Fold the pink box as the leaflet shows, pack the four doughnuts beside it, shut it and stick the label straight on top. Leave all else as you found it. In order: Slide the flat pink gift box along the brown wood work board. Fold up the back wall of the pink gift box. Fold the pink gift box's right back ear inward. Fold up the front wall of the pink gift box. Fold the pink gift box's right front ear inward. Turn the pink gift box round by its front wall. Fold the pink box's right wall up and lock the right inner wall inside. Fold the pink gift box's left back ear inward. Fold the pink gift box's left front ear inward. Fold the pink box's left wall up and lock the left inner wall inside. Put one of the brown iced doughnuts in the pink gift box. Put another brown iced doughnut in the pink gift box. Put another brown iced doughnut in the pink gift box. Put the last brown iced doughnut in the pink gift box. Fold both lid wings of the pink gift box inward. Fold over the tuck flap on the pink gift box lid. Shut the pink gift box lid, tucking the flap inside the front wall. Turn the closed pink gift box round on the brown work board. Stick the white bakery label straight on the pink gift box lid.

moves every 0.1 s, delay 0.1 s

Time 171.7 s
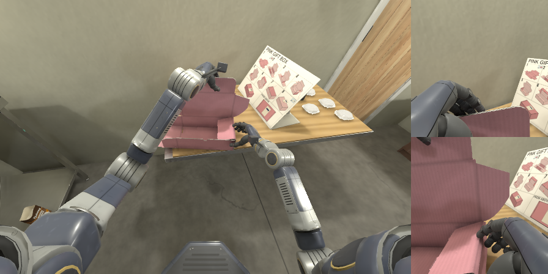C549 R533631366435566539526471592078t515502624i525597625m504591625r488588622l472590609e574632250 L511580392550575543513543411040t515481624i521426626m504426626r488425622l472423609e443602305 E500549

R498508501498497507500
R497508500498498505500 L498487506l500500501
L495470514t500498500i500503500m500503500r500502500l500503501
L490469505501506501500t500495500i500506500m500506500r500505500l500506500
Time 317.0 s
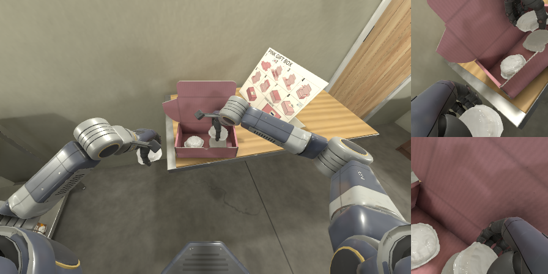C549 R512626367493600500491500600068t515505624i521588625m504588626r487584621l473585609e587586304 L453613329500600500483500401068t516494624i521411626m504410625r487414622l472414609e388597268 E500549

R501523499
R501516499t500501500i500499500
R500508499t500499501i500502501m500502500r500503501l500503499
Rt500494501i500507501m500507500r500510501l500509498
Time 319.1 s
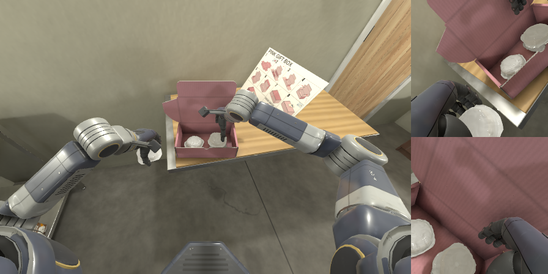C549 R518616361496600500488499599090t515494625i521599626m504599625r488600621l473600604e593581301 L453613329500600500483500402068t516494624i521411626m504410625r487414622l472414609e388597268 E500549

R534497464500498499500e532503469 L521500515500498499500
R533499464499498499500 L531501522500498498500
R534499464499499498500 L537501527
R534498464500499498500 L540500529500498499500
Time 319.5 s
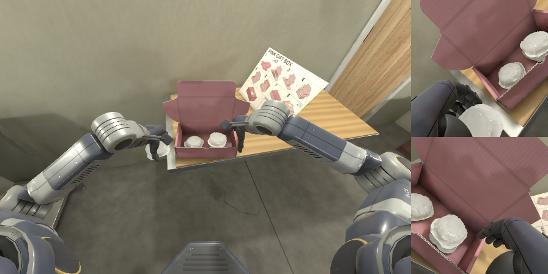C549 R532614346497600500486499599090t515494625i521599626m504599625r488600621l473600604e607583288 L461614336502600499485500401068t516494624i521411626m504410625r487414622l472414609e392596279 E500549

R532497465500498499500t500496499i500505499m500505500r500505500l499503499e525502457 L540500529500498498500e530490538
R526498471499498499500t500495499i500506499m500506500r500506500l499504498 L539501529501498498500e530490533
R518498479499498498500 L537502530501498498500e531492529
R508499489 L531507534501498498500e530495523
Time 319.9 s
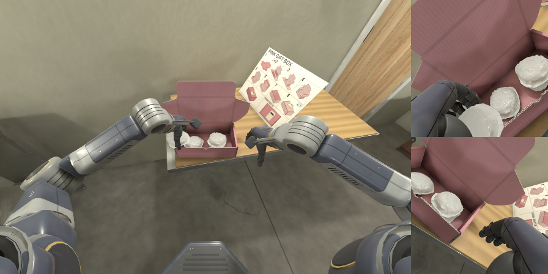C549 R545613331499600501484499599096t515491624i521604625m504603626r488604622l472603603e617584270 L479614349504600499487499401068t516494624i521411626m504410625r487414622l472414609e405592296 E500549

L524512537501498498500e526497517
R500500499 L512514531500498498500e516500509
L502512522500498498500
L498507511501498499500
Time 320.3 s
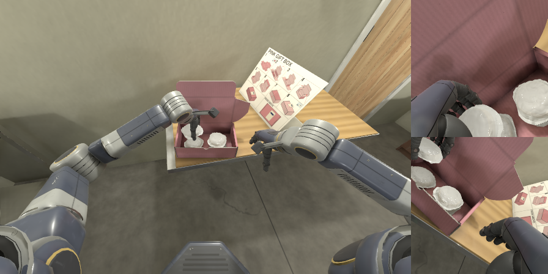C549 R548613329500600500483500599096t515489623i521605624m504605625r488606621l472600604e619584266 L490619363506600499490499400068t516494624i521411626m504410625r487414622l472414609e416591303 E500549

hold
R499499499
L499499499
hold
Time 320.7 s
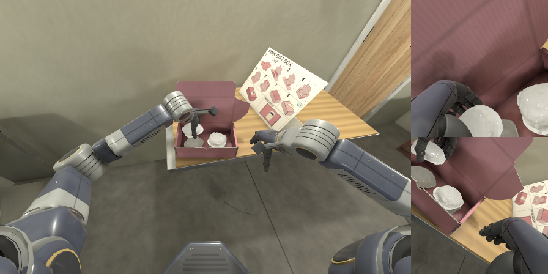C549 R548613328500600500483500599096t515489623i521605624m504605625r488606621l472600604e619584266 L489621367507600499492500400068t516494624i521411626m504410625r487414622l472414609e417591303 E500549

hold
R499499500
hold
hold
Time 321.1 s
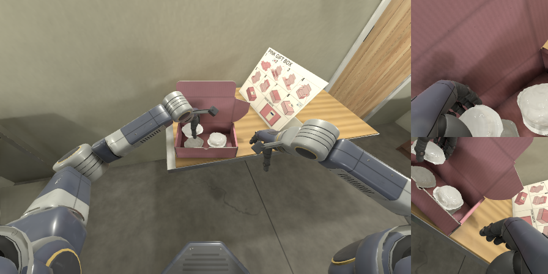C549 R548613329500600500483500599096t515489623i521605624m504605625r488606621l472600604e619584267 L489621367507600499492500400068t516494624i521411626m504410625r487414622l472414609e417591303 E500549

hold
L500512499
L501525500
L500530500500501500500
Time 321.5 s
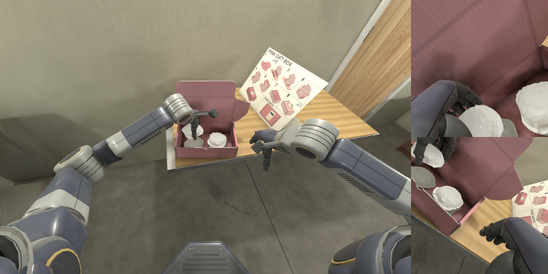C549 R548613329500600500483500599096t515489623i521605624m504605625r488606621l472600604e619584267 L490624367507600499492500400068t516494624i521411626m504410625r487414622l472414609e417592303 E500549

L499528499e499511493
L499523499
L499516499i500499500
L500509499t499502500i500497500m500499500r500498500l500497499
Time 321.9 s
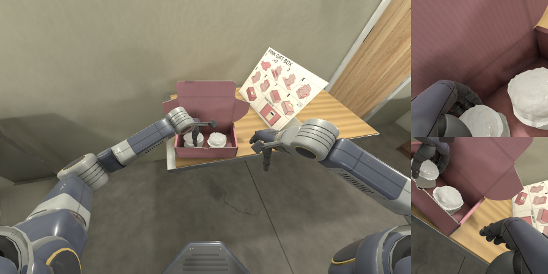C549 R548613329500600500483500599096t515489623i521605624m504605625r488606621l472600604e619584267 L490636367507600499491500400068t516494624i521411626m504410625r487414622l472414609e417598300 E500549

L500502499t499508501i500493500m500494501r500491500l500491498
Lt499511500i500492500m500491500r500487500l500488496
Lt500508500i500494500m500492500r500489500
L499499499m500496500r500495500l500496498
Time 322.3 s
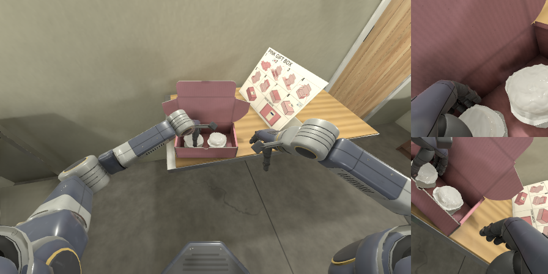C549 R548613329500600500483500599096t515489623i521605624m504605625r488606621l472600604e619584267 L490637367507600499491500400086t515503625i521402626m504403625r487403622l472404606e417599299 E500549

hold
hold
hold
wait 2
L500499499
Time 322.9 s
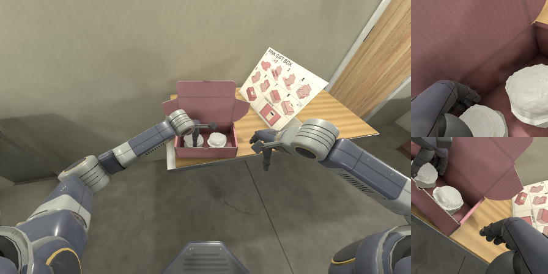C549 R548613329500600500483500599096t515489623i521605624m504605625r488606621l472600604e619584267 L490637367507600499491500400090t515506624i521401626m504400626r487400622l472402606e417599299 E500549

hold
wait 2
L500487500
L500475500
L500470499
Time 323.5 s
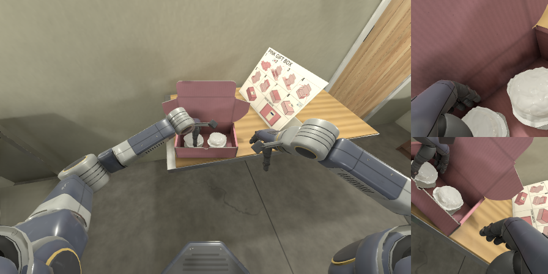C549 R548613329500600500483500599096t515489623i521605624m504605625r488606621l472600604e619584267 L490633367507600499491500400090t515506624i521401626m504401626r487400622l472402606e417598300 E500549

L499470497500501501500e498483509
L493466492500502501500
L485465485500502501500
L476475475500502501500
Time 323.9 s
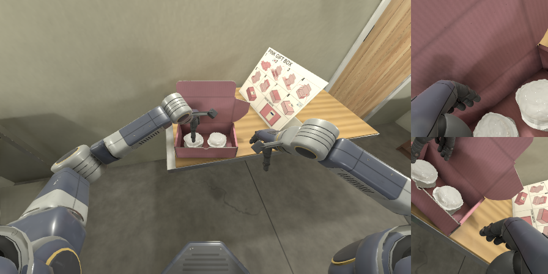C549 R548613329500600500483500599096t515489623i521605624m504605625r488606621l472600604e619584267 L488620365506600500489500401090t515506624i521401626m504400626r487400622l472402606e416592303 E500549

L469488468500502502500
L465495464500502502500e469506474
L465498464e469506470
L466498464500502501500
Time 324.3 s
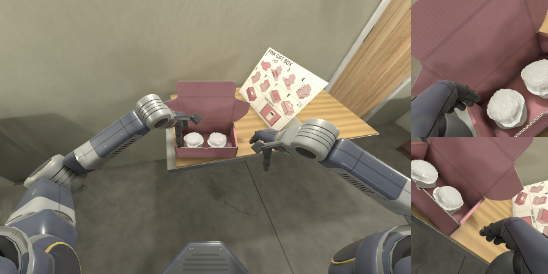C549 R548613329500600500483500599096t515489623i521605624m504605625r488606621l472600604e619584267 L475614351503600500487501401090t515506624i521401626m504400626r487400622l472402606e405592295 E500549

L466498464
L466498464499502502500
L467498465499502502500t500504499i500495499m500495500r500495500l500495497
L473498471500502502500t500505499i500494499m500494500r500494500l500494497e482503467
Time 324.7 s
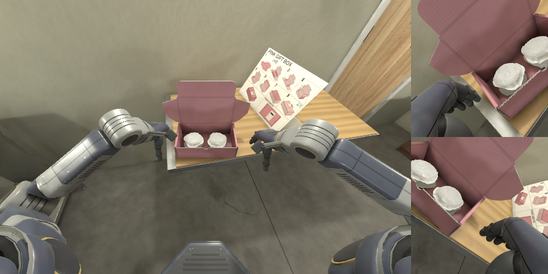C549 R548613329500600500483500599096t515489623i521605624m504605625r488606621l472600604e619584267 L460614336502600500484501401091t515506624i521401626m504400626r487400622l472402606e393597279 E500549

L481499479e487500475
L490499489499501501500e494500488
Le499500497
hold
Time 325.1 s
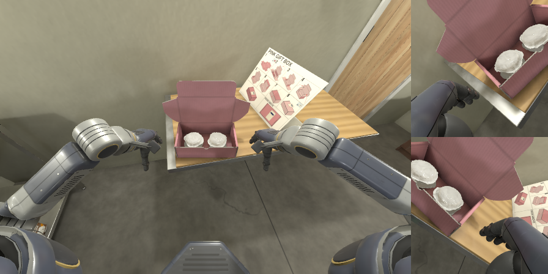C549 R548613329500600500483500599096t515489623i521605624m504605625r488606621l472600604e619584267 L453613329500600500482500402096t515511623i521395624m504395626r487394622l472396603e388598268 E500549

R500500499
R500499500500501501500t500503501i500496501m500496500r500496500l500495502 L500500501500500499500t500497501i500504501m500503500r500503500l500503502
R504497509500502507500t500511501i500488501m500489500r500488500l500488505 L496498510500499493500t500489501i500512501m500511500r500511500l500509505
R509496521499502513500t500511501i500487501m500488500r500488500l500488504 L491495521499497487500t500488501i500513501m500511500r500511500
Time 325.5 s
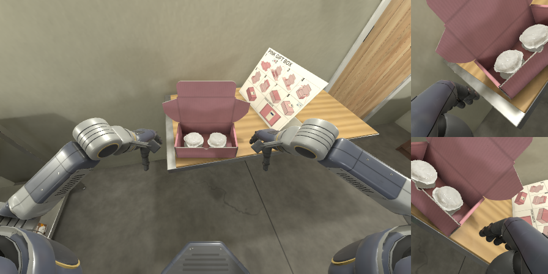C549 R548613330498600500484500599096t515491624i521602625m504602625r488603622l473596607e619584267 L453613330502600500482500402096t515509624i521398625m504397626r487396622l472398604e388598268 E500549

R513494532499503516500t500511500i500489500m500489500r500488500l500487501 L488493531499496484500t500489500i500510500m500511500r500511500l500509504
R515492539499503517500t500510500i500490500m500488500r500488500l500492499 L486492538499497483500t500490500i500510500m500511500r500511500l500509503
R515492541499503517500t500511500i500490500m500488500r500488500l500494498e495507505 L485492541499497483500t500489500i500510500m500512500r500511500l500510502e503500508
R515492541499503516500t500511500i500490500m500488500r500488500l499492499e494505510 L486492542499497484500t500489500i500509500m500512500r500511500l500513501e503498512
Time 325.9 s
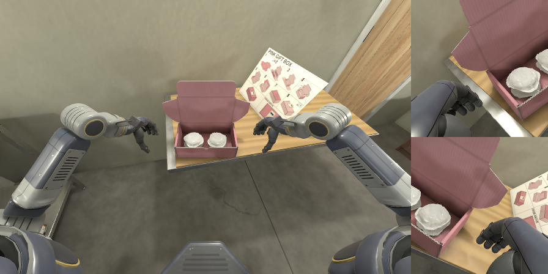C549 R553610344474597498488499599065t515506625i521586626m504586626r488586622l473579609e618590264 L448610344526597498487501401066t515494625i521414626m504412626r487412622l472411609e389601266 E500549

R513492541499503516500t500509500i500489500m500488500r500488500l499495500e492505515 L488492542499496484500t500490500i500510500m500512500r500512500l500511500e506498516
R511493542499503516500t500510500i500488500m500488500r500488500l500494500e490505519 L490493541499496483500t500491500i500512500m500513500r500512500l500511500e508499518
R507495542499504516500t500510500i500493500m500494500r500495500e488504522 L494495542499497484500t500491500i500511500m500508500r500511500l500509500e510498520
R502496542499504516500t500510500i500494500m500495500r500495500e485503525 L498496543499497484500t500491499m500506499r500506499l500504500e512497523
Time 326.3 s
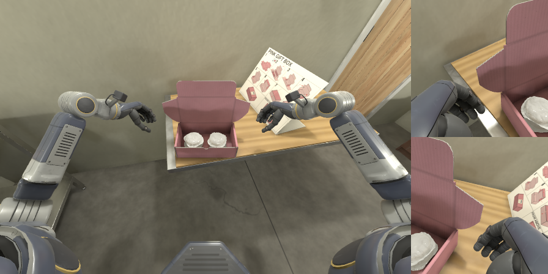C549 R557607363452588498493499600038t515518625i521572626m504571626r488571622l472572609e615591270 L444607363549587497492501400039t515482625i521428626m504428626r487427622l473426610e391600272 E500549

R497497542499503516500t500504499i500495499m500497499l500499500e483503527 L502497542499496484500t500498499i500504499r500503500l500503500e514497525
R494498541499503517500t500503500i500497500m500498500e481503528 L505498540499496484500t501493498i500506498m500505499r500501500e516498524
R495498533499504517500m500499500 L506499532500496484500t500501500i500501499m501500500e516501519
R497500523499504515500 L504500522500496485500t500494500i500503500m500501500
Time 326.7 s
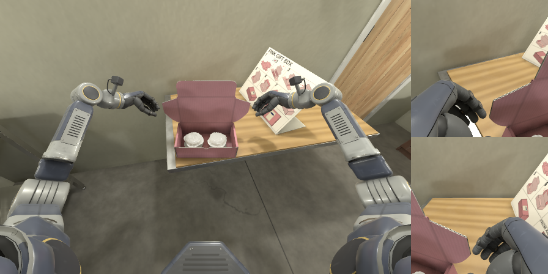C549 R555605381431572498497500600027t515525625i521567626m504568625r488568622l472570609e608592281 L447605381569573498497500400025t515474623i521435625m504433625r487432622l473430610e397598283 E500549

R498500511500503509500 L501500510500497490500t501489498i500505499m500502499
L500499502t501485496i500507498m500504499
R500499498 L500498498500500500500t499504501i500496501m500499501
L500499498i500493502
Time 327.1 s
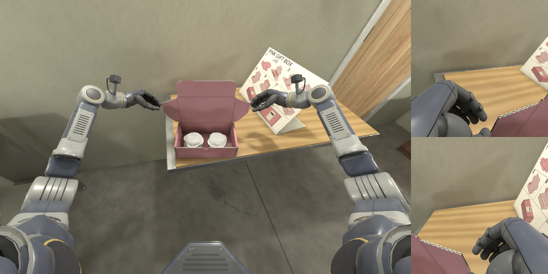C549 R554605386423564500500500600026t515526625i521567626m504567625r488567622l472570609e604594285 L447605386577564500500500400010t516463621i521441623m504436624r487432622l473430610e401600286 E500549

Lt499510503
Lm500499500
hold
R495499499t500503499i500497499r500495500l500495500 L506499499t500497500i500501500m500501500r500505500l500505500
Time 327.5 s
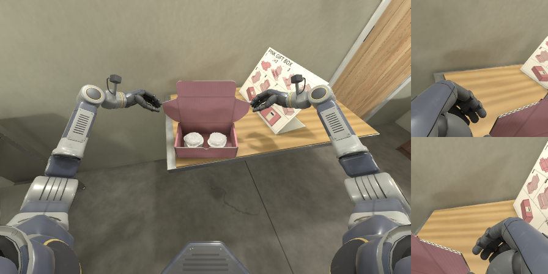C549 R554605386424564500500500600026t515526625i521567626m504567625r488567622l472570609e604594284 L447605386577564500500500400026t515474625i521433626m504433625r487432622l473430610e401600286 E500549

R485498499500499500500t500508498i500495498m500498499 L515499499t501491498i500504499m500503499
R478499499t500504500i500496500m500496500r500497500l500497500 L522499499t500498500i500501500m500501500
R477500500500499500500t500502500i500499500m500499500l500498500 L523499499t501494498i500504499m500502499
R482499499t500507498i500496499m500498499 L518499499t500501500i500502500m500503500
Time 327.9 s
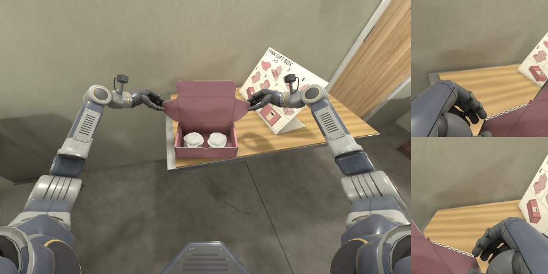C549 R547605386424564499499500600018t515531624i521563625m504565625r488563622l472566609e603595286 L454605386576564500500500400019t515469624i521435625m504434625r487437622l473435610e402600287 E500549

R492499499500499500500t500501500i500499500m500499500 L508500499t500498500m500501500
R498499499t500506499i500497500m500498500 Lt500493498i500503499m500501499
Rt500497501i500502501m500501501 L500499499t500501500i501500500m500500501
Rt500504499i500498499m500499499r500495500l500496500 Lt500498500i500502500m500502500r500505500l500505500
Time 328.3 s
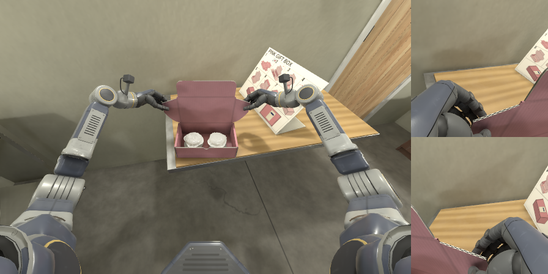C549 R544605386424564498498501600012t515535623i521560625m504563625r488563622l472565609e601595287 L458605386576564500500500400011t516464623i521439624m504437624r487437622l473435610e404601287 E500549

Rt500501501i500496500m500496500l500495500 Lt499502502i500502501m500503501r500506500l500506500
Ri500497500r500495500l500495500 Lm500505500r500506500l500506500
Rt500501501i500498501m500496501r500495500l500495500 Lt500498501i500504500m500505500r500506500l500506500
Rt500503500i500497500m500496500r500495500l500495500 Lt500496500i500505500m500505500r500506500l500506500
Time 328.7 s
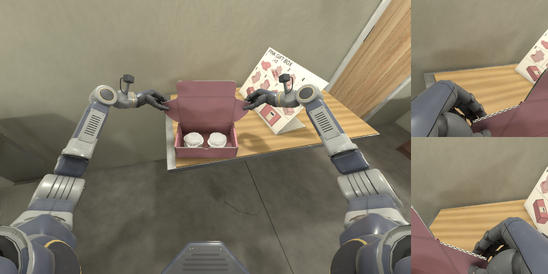C549 R544605386424564498498500600008t515536624i521558625m504560625r488558622l472559609e601595287 L458605386576564500500500400010t515466624i521441625m504440625r487443622l473441610e404601287 E500549

Rt500504500i500496500m500495500r500495500l501495500 Lt500495500i500505500m500505500r500505500
Rt500499500i500495500m500495500r500496500l501496500 Lt500495500i500505500m500505500
Ri500496500m500495500r500499500 Lt500500499i500505500m500505500r500501499
Rt500501500m500497500r500499499l500498500 Lt500494498i500502499m500500499r501503499l500502500
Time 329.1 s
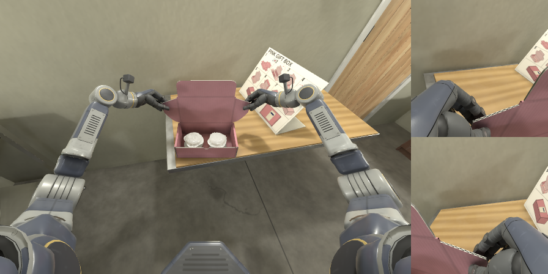C549 R544605386424564498498500600002t515537625i521554626m504555625r488553622l473553609e601595287 L458605386576564500500500400001t515462625i521446626m504446625r487447622l473446610e404601287 E500549

Rt500509498i500497499m500500499r500498499l500498500 Lt501487495i499504497m500501498
Rt501516495i499495497m500499498 Lt502481493i499506496m500502498
Rt501518493i499492496m501497498 Lt502483494r500503499
R500499496500504500500t501516494i499491496r500498499 L500499496500495500500i500508497
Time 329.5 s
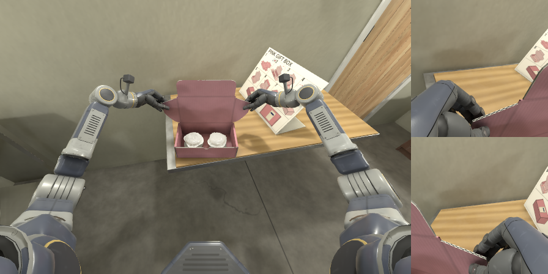C549 R544605386424564498498500600000t515540624i521553625m504553624r488552622l473551609e601595287 L458605386576564500500500400000t515460624i520446625m504447625r488448622l473448610e404601287 E500549

R500499492500512500500i499490496m500496498r500497499e509504485 L500499492500488500500t501485494m501504498r500504498e494507487
R500499488500518500500m500496498 L501499488500483500500
R499499486500519500500 L502500487500482500500
R497499487500519500500r501496498 L502500488500482500500
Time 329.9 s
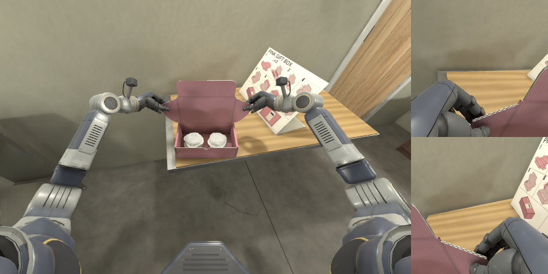C549 R544605383425565513517500599000t515540624i520553625m504553624r487552622l473551609e604597282 L458605383575565514519500402000t515460624i521447625m505447624r487448622l473448610e402604282 E500549

R496500489500519500500 L503499489499482500500
R494500489500519501500 L505500489499481499500
R493499489500519501500 L506500490500481499500e510512496
R492499490500518500500 L508500490500482500500
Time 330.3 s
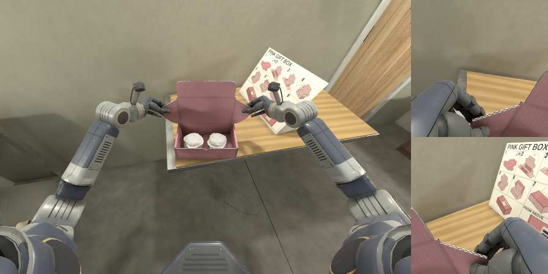C549 R543605380432565534544500590000t515540624i520553625m504553624r487553622l473551609e605602276 L459605379568564534545500411000t515460624i521447625m505447624r487447622l473448610e404610277 E500549

R491499491500518500500 L509500490499482500500
R490500491499519501500e483511509 L509500491499482499500
R490500491499519501500e482508513 L510500492500482499500
R489500492500519500500e480506516 L511500492500481500500
